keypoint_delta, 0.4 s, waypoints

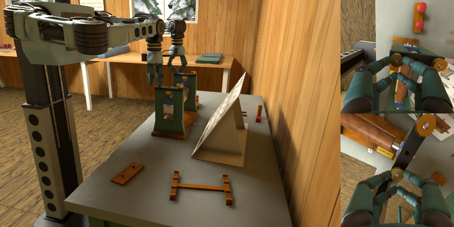R -63 239 991, 0 100 0, 20 0 -98, 20, tips 18 -17 130, 19 19 131, -19 4 126, -19 -5 126. L 37 240 1264, 0 100 0, 99 0 -17, 19, tips 19 17 130, 19 -18 131, -19 -5 126, -19 5 127. Base. Camera 481, 0 36 93, 100 -1 0

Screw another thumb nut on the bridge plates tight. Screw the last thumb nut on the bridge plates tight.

R503500517529499478477500522t501524489i500462478m500478486r500522486 L486499511472500485529500515t500477489i500536480m500522486r500477485 B500500500
